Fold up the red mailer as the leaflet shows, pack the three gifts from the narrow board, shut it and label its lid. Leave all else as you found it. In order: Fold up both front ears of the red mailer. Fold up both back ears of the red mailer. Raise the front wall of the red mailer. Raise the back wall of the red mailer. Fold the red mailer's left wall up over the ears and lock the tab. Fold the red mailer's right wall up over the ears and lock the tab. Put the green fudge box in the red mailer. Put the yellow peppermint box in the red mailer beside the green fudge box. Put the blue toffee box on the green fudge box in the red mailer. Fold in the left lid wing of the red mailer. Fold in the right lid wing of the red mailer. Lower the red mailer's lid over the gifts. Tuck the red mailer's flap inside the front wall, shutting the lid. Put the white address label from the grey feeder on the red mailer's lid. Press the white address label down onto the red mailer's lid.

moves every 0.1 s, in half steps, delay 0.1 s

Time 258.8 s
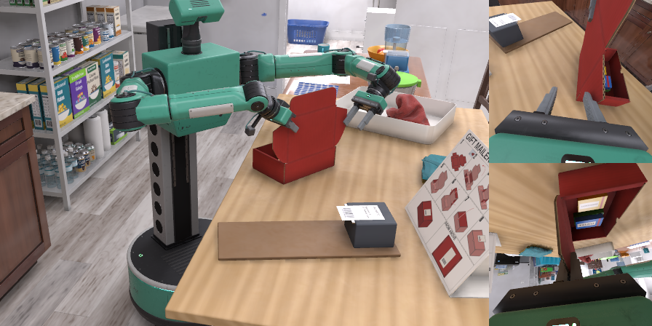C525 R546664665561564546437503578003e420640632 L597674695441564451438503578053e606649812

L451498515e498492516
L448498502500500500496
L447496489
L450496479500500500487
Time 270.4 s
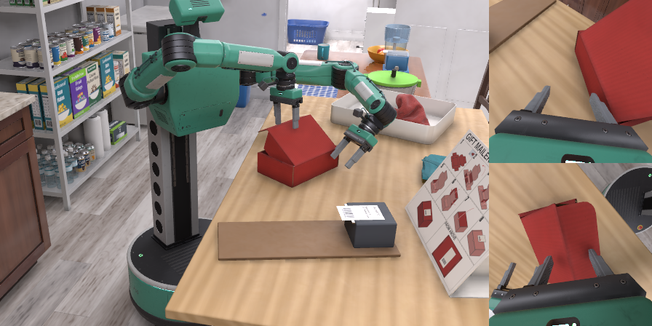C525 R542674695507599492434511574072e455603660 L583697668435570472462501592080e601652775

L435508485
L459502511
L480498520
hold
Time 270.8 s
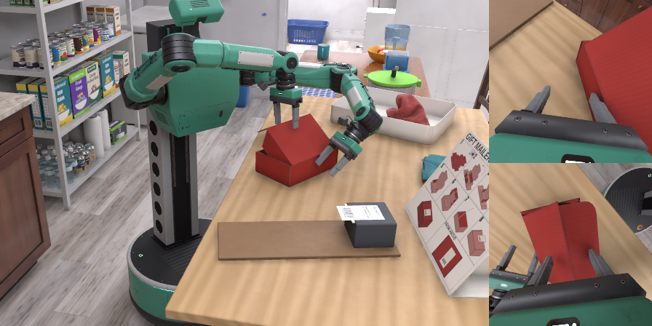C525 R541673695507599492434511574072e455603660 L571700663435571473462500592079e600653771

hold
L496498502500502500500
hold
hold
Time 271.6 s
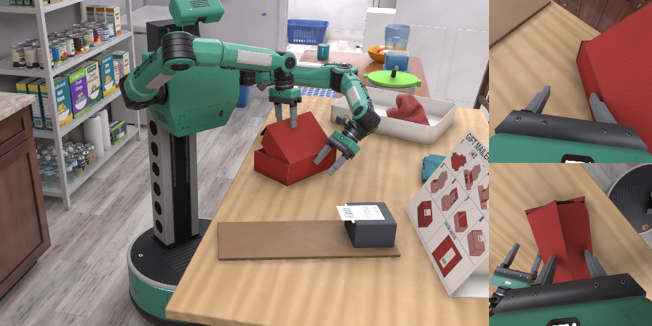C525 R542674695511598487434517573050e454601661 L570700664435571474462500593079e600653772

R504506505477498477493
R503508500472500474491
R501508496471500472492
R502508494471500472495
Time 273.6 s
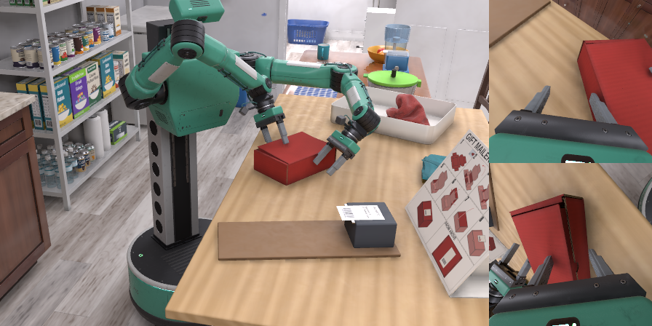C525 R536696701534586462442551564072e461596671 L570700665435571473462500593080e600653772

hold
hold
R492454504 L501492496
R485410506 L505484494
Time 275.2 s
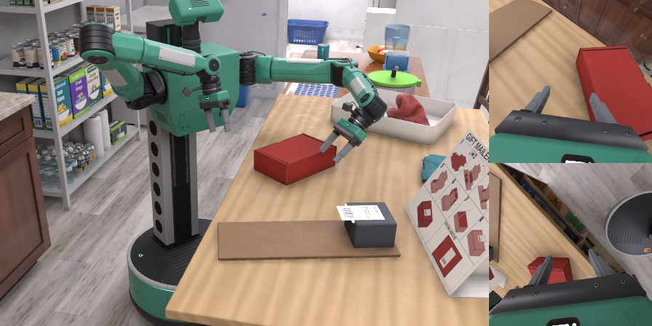C525 R483675682520596478436530571072e397595651 L575689666435571473462500593080e601648774

R391498458510502510500e367568495 L504482511
R391498458510500510500e369576505 L506482512
R391498458510500510500e375584514 L506482512
R391498458509500512500e383590520 L506482512
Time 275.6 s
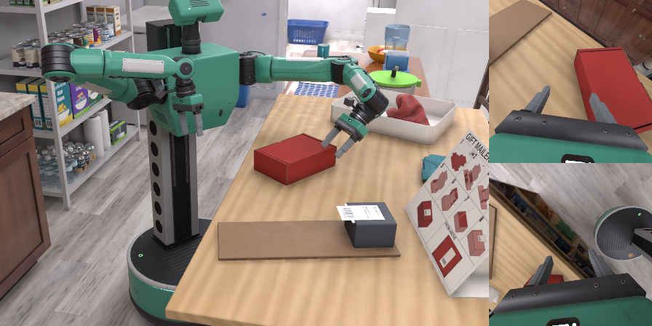C525 R460675673514598486434520572072e368609650 L576685669435571473462500593080e601647776

R392496456509500512500e392596528 L506482512
R394496458510502510500e402600535 L506482512
R394496458510502510500 L506482512
R392496456509500512500 L506482512
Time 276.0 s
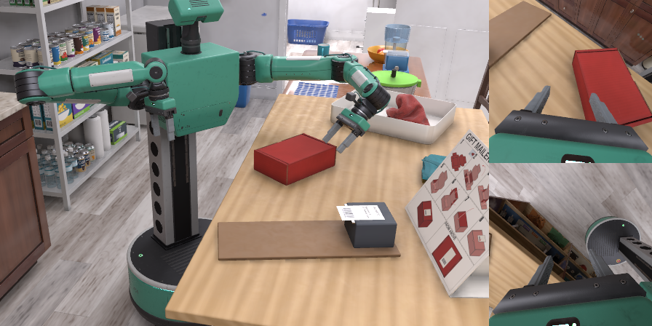C525 R438674665508599493433511574072e344630657 L577682671435571474462500593080e602645778

R392496456510500513500 L507482511
R400498463509500512500 L507482511
R434498477 L504488508
R475498490501502506500
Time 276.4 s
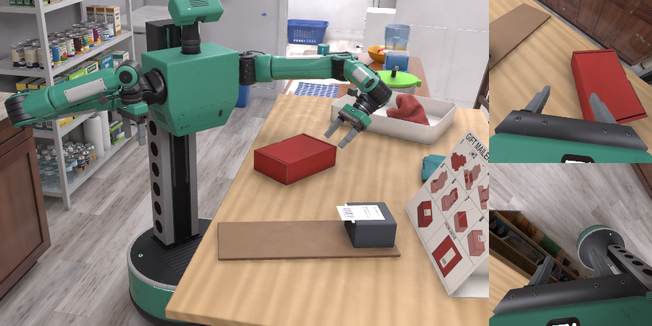C525 R417673656502600500433502574072e331652666 L579679672435571474462500593080e602644779

hold
R502498501500500503500
hold
hold
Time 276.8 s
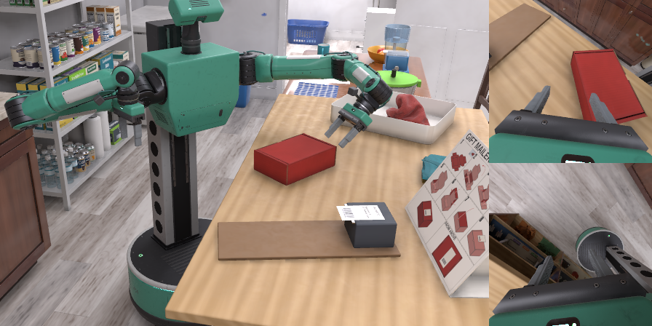C525 R416673656500600500433500574072e330654666 L579679672435571474462500593080e602644779

B500498501
B500494504
R499500502 B501488507
B502483511
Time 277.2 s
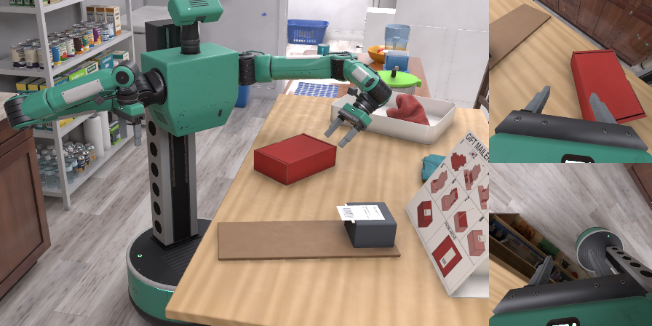C525 R415673655500600500432500574072e330654665 L578679673435571473462500592080e601644779

B502478514
B503473517
B503467519
B504463522
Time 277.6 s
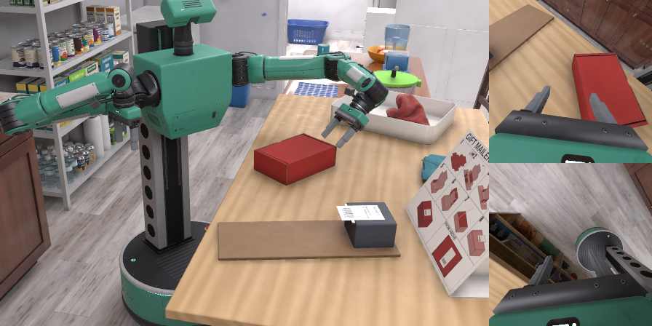C525 R414673646500600500429500571072e328654655 L576679672436571470458500591080e595644779

B504459525
B505455528
B505451531
L499498502 B506447533
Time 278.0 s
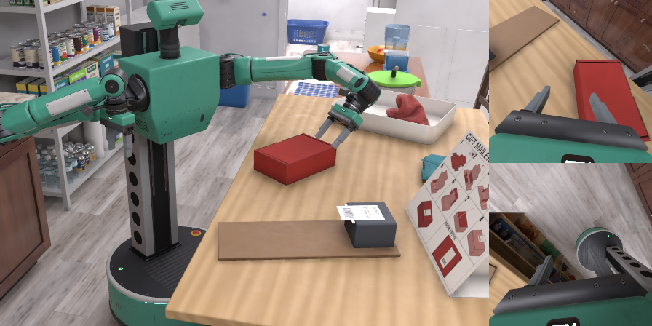C525 R411673632500600500424500565072e325654635 L571679669438571465451500587080e583644778

B507443535
B507439537
B508436539
B508434540
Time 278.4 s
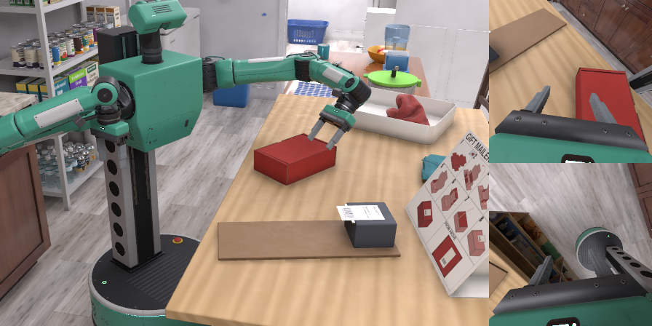C525 R410673611500600500418500557072e324654606 L565679665442571459442500582080e566644775

B508432542
B508429544
B509427545
B510425546
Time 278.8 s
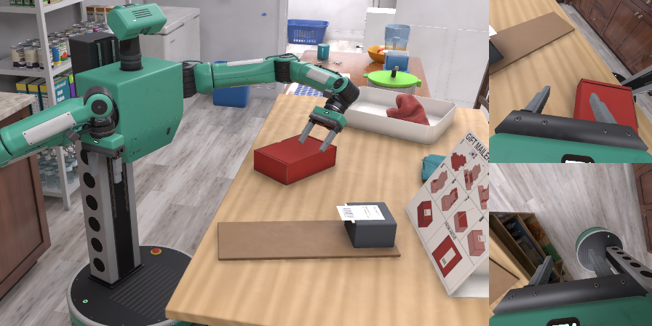C525 R411673587500600500411500546072e326654572 L558679660448571452432500574080e545644769

B510425546
B510424547
B509423547
B509422548
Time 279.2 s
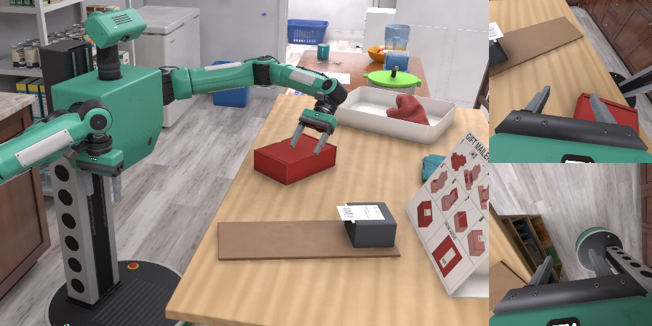C525 R415673561500600500406500534072e334654535 L551679653455571446423500564080e524644760

B510423547
B510424547
B510425547
B509425546
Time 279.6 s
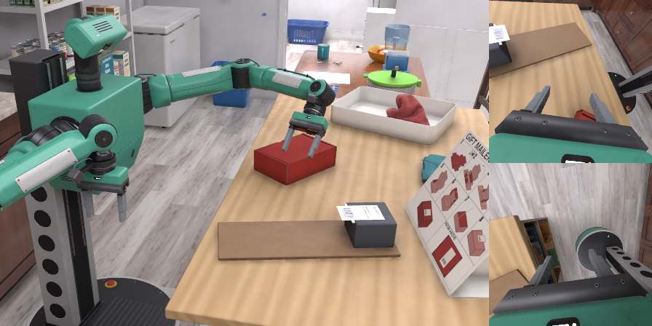C525 R424674535500600500402500520072e346654498 L545679645463571440415500552080e504644747

B509427545
B509429544
B509431543
B508433541
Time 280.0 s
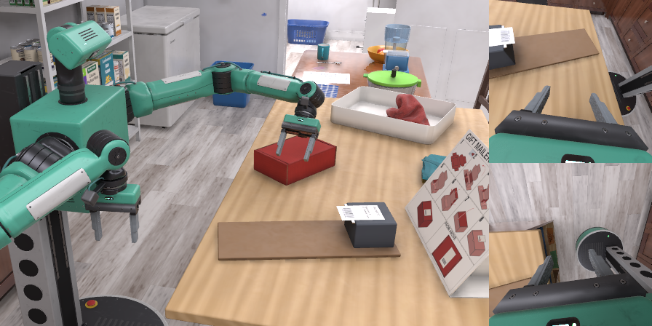C525 R435673512500600500400500507072e363654465 L541678638471571436409500541080e486644733

B507436539
B507439537
B507442536
B506446533
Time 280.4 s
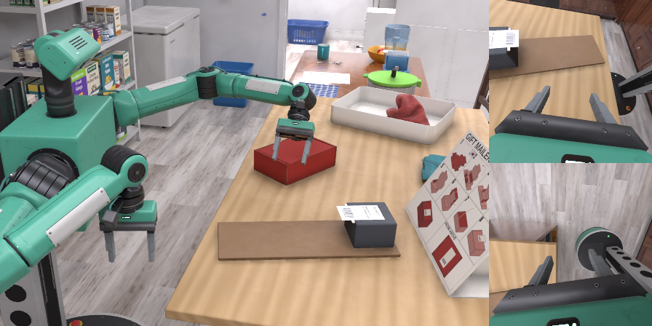C525 R447673494500600500400500496072e382654438 L538678630479571433405500530080e473644718

B505450531
B505454528
B505458526
B504462523
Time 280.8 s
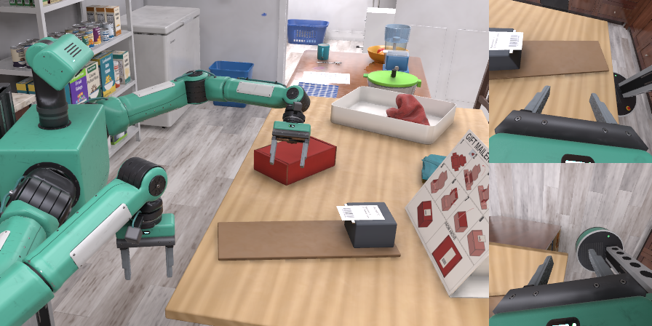C525 R458673480500600500401500487072e398654418 L536679624485571431402500522080e463644706

B503467520
B503472517
B503477514
B502482511
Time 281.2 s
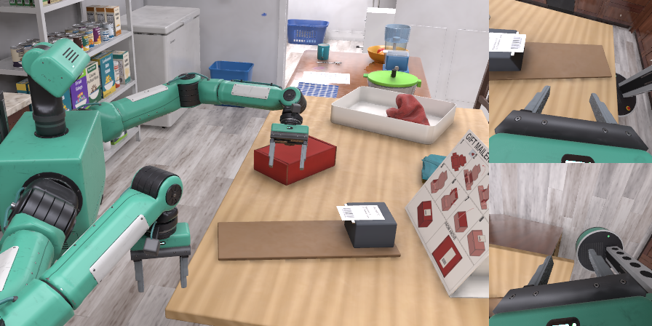C525 R465674472500600500402500481072e410654406 L536678620489571430401500516080e457644697

B501487508
B500492505
hold
hold
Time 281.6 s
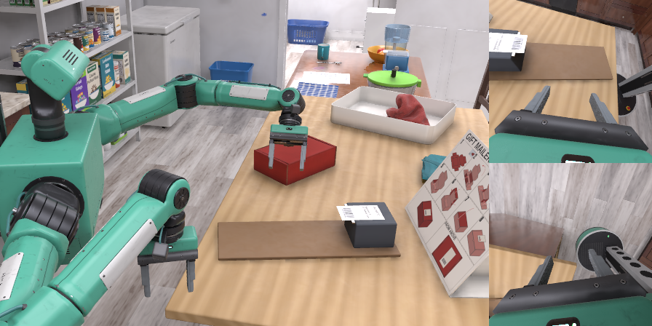C525 R468674469500600500402500479072e416654401 L535679619490571430401500514080e455644693

hold
hold
hold
hold
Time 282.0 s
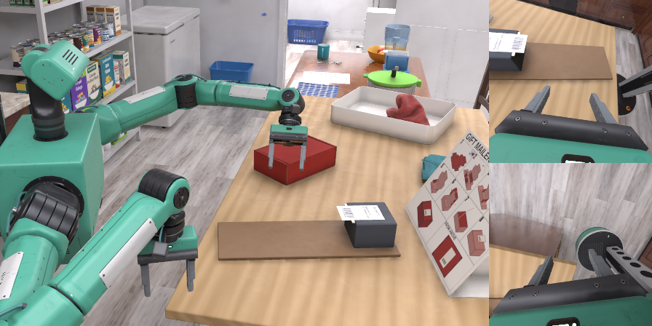C525 R468673469500600500402500479072e415654401 L535679619490571430401500514080e455644693

hold
L498498499501498498496
L508498486505494486500
L518496476511488476492
L522496469513484470500
